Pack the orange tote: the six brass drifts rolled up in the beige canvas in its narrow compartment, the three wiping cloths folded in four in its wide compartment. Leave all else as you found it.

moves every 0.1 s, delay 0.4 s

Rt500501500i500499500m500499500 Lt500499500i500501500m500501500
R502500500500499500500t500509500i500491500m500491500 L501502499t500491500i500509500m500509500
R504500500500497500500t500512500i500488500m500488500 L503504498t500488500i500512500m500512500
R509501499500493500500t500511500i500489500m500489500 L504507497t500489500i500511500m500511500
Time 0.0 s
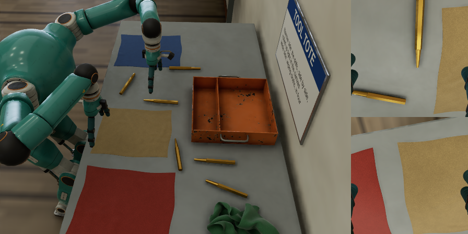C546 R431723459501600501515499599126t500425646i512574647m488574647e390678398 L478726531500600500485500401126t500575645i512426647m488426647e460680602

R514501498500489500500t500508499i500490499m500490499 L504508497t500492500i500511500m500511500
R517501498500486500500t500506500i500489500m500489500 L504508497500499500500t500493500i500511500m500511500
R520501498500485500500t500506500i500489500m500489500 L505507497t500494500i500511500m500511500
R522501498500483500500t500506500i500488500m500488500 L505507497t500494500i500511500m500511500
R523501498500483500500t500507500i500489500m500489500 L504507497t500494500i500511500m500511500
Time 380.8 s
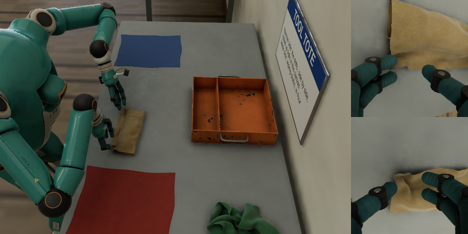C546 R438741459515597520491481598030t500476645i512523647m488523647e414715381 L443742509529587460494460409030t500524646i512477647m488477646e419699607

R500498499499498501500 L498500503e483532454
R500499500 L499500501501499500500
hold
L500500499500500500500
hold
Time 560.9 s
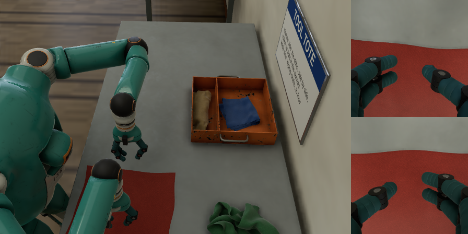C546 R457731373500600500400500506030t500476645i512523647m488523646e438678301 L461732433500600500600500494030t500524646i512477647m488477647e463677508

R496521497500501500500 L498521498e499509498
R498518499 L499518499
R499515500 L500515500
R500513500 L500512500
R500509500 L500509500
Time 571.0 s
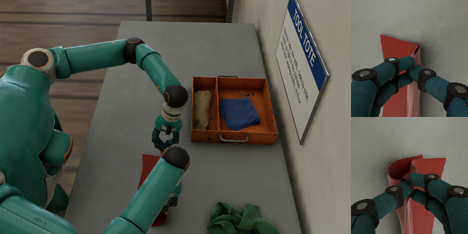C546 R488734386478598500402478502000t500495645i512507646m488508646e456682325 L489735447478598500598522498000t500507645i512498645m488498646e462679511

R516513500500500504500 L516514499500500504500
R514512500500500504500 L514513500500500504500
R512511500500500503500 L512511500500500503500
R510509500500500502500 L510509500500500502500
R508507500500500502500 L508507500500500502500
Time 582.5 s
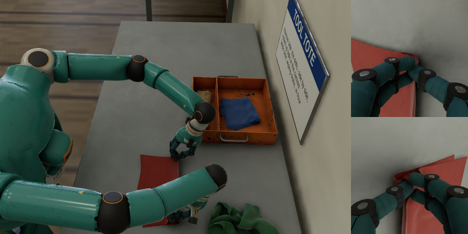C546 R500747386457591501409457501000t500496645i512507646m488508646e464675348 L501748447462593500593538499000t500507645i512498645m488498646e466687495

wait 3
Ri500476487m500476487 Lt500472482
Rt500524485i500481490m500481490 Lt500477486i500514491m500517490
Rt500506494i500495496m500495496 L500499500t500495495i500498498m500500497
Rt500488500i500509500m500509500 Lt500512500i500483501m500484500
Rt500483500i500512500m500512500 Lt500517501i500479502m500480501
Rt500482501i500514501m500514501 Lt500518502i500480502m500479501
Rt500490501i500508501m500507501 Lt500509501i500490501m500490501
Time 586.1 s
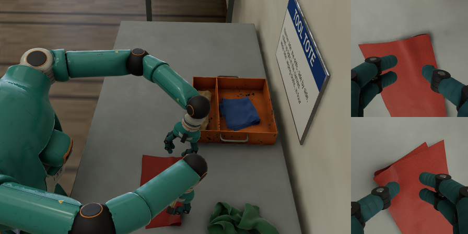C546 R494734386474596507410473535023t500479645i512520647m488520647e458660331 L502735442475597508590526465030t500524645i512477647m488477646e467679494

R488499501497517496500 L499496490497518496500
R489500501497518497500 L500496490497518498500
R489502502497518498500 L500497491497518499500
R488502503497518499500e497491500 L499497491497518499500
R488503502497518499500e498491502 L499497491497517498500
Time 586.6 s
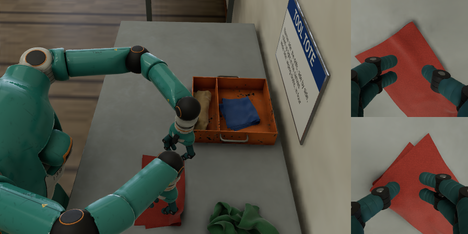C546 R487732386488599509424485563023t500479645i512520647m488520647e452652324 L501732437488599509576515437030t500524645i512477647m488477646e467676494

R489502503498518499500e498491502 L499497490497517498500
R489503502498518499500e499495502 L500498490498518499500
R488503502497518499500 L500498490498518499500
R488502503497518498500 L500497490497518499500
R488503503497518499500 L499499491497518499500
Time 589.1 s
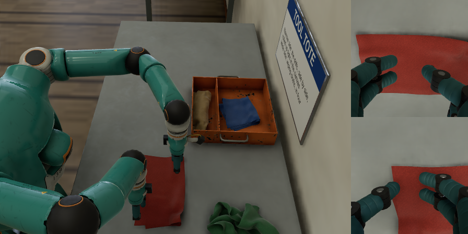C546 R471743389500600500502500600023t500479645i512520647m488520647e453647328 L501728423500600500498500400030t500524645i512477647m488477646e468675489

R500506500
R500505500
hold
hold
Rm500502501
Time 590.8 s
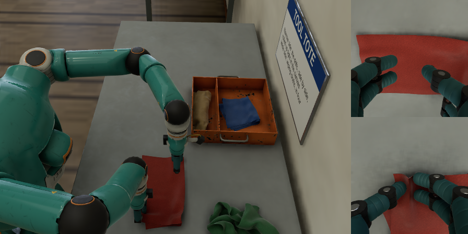C546 R471751391500600500502500600008t500487645i512513646m488512645e456651331 L501728423500600500498500400030t500524645i512477647m488477646e468675489

R500503501t500501500i500495500m500496501
Ri500494499m500495500
Ri500494499m500495500
Rt500510496i500493497m500494498
Rt500522489i500485492m500486493
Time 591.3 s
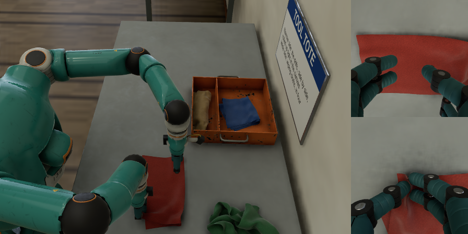C546 R471751392500600500502500600000t500492646i512507647m488507646e456651332 L501728423500600500498500400030t500524645i512477647m488477646e468675489

Rt500532480i500477486m500478487
Rt500532479i500476486m500477486
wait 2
R500501499i500478487
R500498499
R500494499
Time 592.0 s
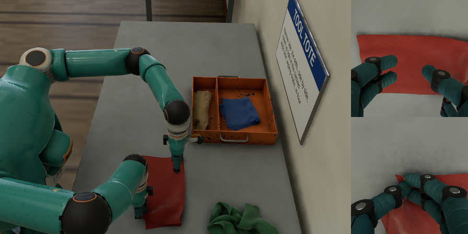C546 R471751393500600500502500600000t500494646i512503646m488503646e457651332 L501728423500600500498500400030t500524645i512477647m488477646e468675490

R501490500
R502488500
R503486501
R505485501
R506486501
R507487500e497491501
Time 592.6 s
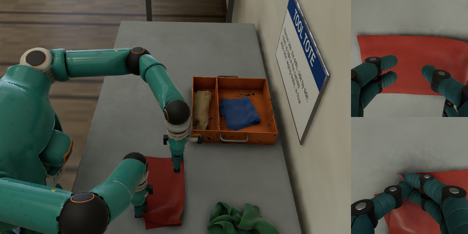C546 R472748393500600500502500600000t500494645i512502646m488503646e456650332 L501728423500600500498500400030t500524645i512477647m488477646e468675489

R508486501
R509487502
R509489501
R509490501
R509491501
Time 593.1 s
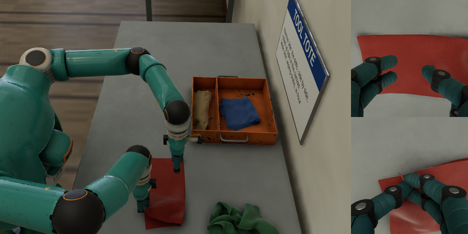C546 R475740393500600500502500600000t500494645i512502646m488503646e454646331 L501727423500600500498500400030t500524645i512477647m488477646e468675490

R507493501
R506493501
R506495501
R504496501
R502498501
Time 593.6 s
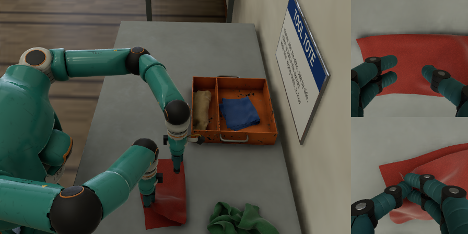C546 R479734394500600500502500600000t500494645i512502646m488503646e454644331 L501728423500600500498500400030t500524645i512477647m488477646e468675489

R501499500
hold
hold
R500502499
R499505498
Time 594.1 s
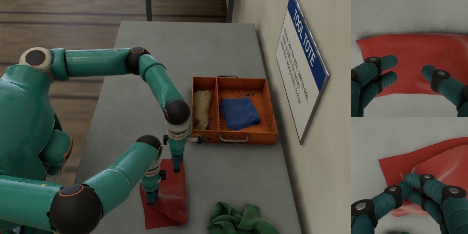C546 R481732394500600500502500600000t500494645i512502646m488503646e454643332 L501728423500600500498500400030t500524645i512477647m488477646e468675489

R498508497
R498510496
R498512496
R497513495
R497514495
R497514494e501504499
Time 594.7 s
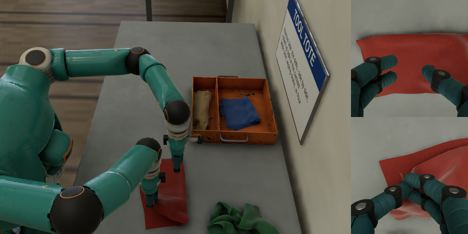C546 R481734393500600500502500600000t500494645i512502646m488503646e454644331 L501728423500600500498500400030t500524645i512477647m488477646e468675489

R497514495
R498513496
R498512495
R498511496
R498510496
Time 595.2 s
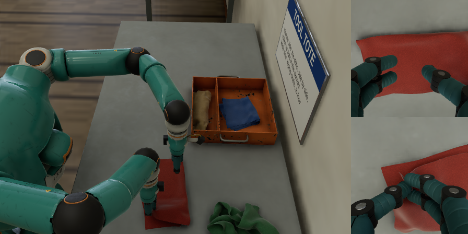C546 R480741390500600500502500600000t500494645i512502646m488503646e454647330 L501728423500600500498500400030t500524645i512477647m488477646e468675489

R498508497
R499506498
R500504499
R500503499
hold
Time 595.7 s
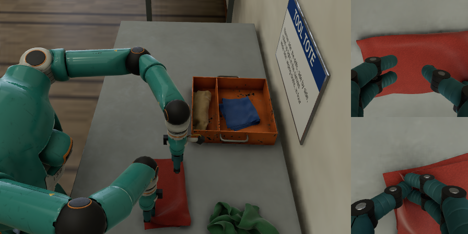C546 R478748388500600500502500600000t500494645i512502646m488503646e455650329 L501728423500600500498500400030t500524645i512477647m488477646e468675489

hold
hold
Rt500526483i500482489m500481489 L500501499t500507500i500493500m500493500
R500500499t500510492i500496495m500495495
R500499497t500490499i500513500m500512500 L501502498500499500500
R499499496t500483501i500519501m500518501 L501502497
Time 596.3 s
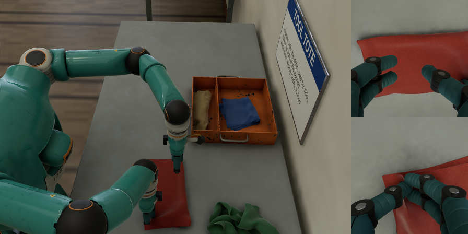C546 R478749388500600500502500600000t500494645i512502646m488503646e455652329 L501728423500600500498500400030t500524645i512477647m488477646e468675489

R500498497t500481502i500520502m500519502 L501503497500499500500
R500498497t500489501i500512501m500511501 L501503497500499500500
R500497497t500497500i500504500m500504500 L501502497500498500500
R500496497 L501502497
R500493498m500499500 L501502497500499500500
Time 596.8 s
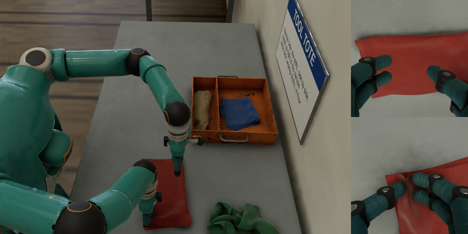C546 R478749386500600500502500600015t500483645i512515646m488516646e455651328 L501728422500600500499500400043t500531645i512470647m488470647e468675489

R500490499 L501503497500499500500
R501487500e497490501 L501503498
R500485501 L501503498500499500500
R498488504500499500500 L501502497500498500500
R497491508500497499500 L501502497
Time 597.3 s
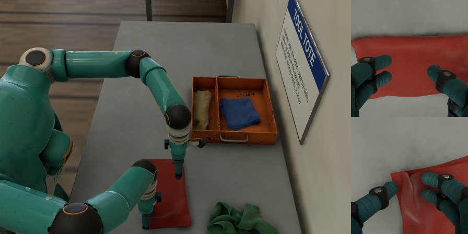C546 R478746385500600500502500600029t500477645i512523646m488522647e453650326 L502730420500600500502500400044t500531645i512470647m488470647e468676487

R495491514500496498500 L501502497500499500500
R494488518500495497500 L501503497500499500500
R493488521500494496500 L500503497500499500500
R493490522499495496500 L500502497500499500500
R494493523499497496500 L501502497500499500500
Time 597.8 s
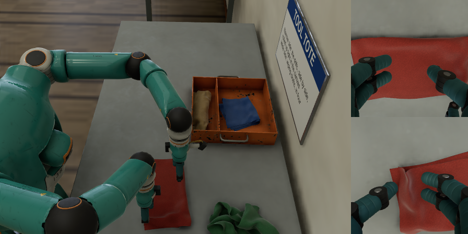C546 R477740387501600500499500600028t500477645i512523646m488522647e452646327 L502731419500600500504500400044t500531645i512470647m488470647e468677485

R494497524500499496500 L502502497500499500500
R495500525500500496500e506494523 L501503497500499500500
R495500525500500496500 L501502497500499500500
R496500523500500496500 L501502498500499500500
R496501519501500497500 L501503498500499500500
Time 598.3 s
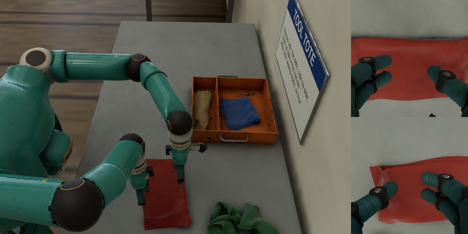C546 R474735399508600499491501600028t500477645i512523646m488522647e454642334 L503732417500600500506500400044t500531645i512470647m488470647e468677483

R497500514501500498500 L500502498500499500500
R498500509 L500501498500499500500
R499500505500500499500
hold
hold
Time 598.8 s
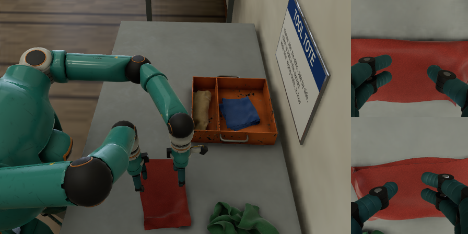C546 R472735410514599500492502600028t500477645i512523646m488522647e457641346 L503734416500600500508500400044t500531645i512470647m488470647e468678482

hold
hold
L500503500
L500507500
L500513500
L501516499
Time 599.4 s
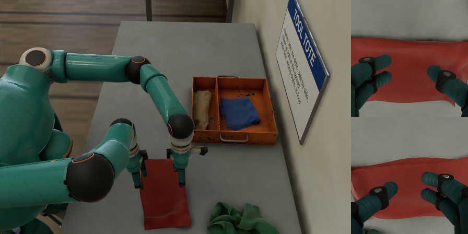C546 R471735413516599500492502600028t500477645i512523646m488522647e457641348 L503734415500600500509500400044t500531645i512470647m488470647e468678481

L501519499
L500521500
L500520500
L500518500
L500515500
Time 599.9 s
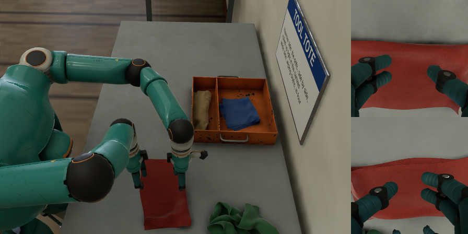C546 R471735413516599500491502600028t500477645i512523646m488522647e457641348 L504740415500600500509500400044t500531645i512470647m488470647e468680481

L500513500
L500509500
L500506500
L500503500
hold
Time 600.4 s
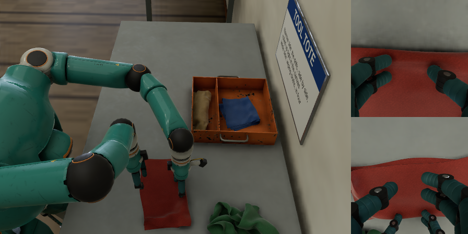C546 R471735413516599500492502600028t500477645i512523646m488522647e457641348 L504749415500600500509500400044t500531645i512470647m488470647e468685480

hold
Lt500496500i500505500m500505500
hold
Lt500496500
Lt500496500i500505500m500504500
Lt500496500m500504500
Lt500496500i500504500m500504500
